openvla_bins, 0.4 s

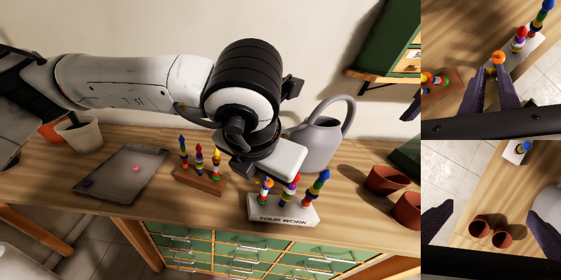R 418 -12 226, 0 82 57, -24 -56 80, 128. L 115 84 333, 33 50 80, 74 39 -55, 19. Base. Head 6 35. Camera 447, 0 -82 -57

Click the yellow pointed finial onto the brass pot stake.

128 128 128 128 128 128 255 140 127 124 128 138 136 1 128 128 128 128 128
